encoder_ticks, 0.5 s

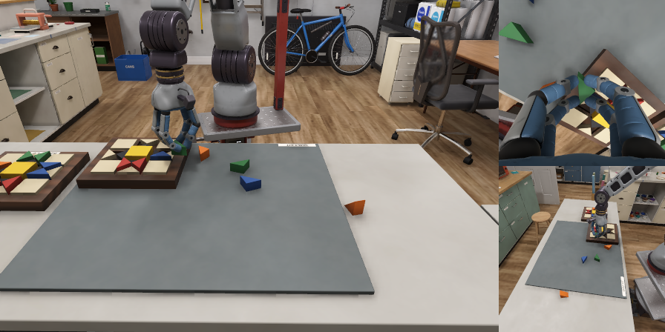R joints 31 14 122 0 44 34, 671 -224 94, 1 0 -100, 41 -91 0, 6, tips 18 -11 146, 18 11 146, -18 12 146, -18 -11 146. Torso joints 345. Camera 1404 -242 443, -83 22 -50, 26 97 0
2405,2203,3440,2051,2545,2435,6,18,-11,146,18,11,146,-18,12,146,-18,-11,146,345

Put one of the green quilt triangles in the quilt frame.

2570,2143,3528,2045,2522,2665,0,18,-4,143,18,-1,141,-18,1,142,-18,1,141,345
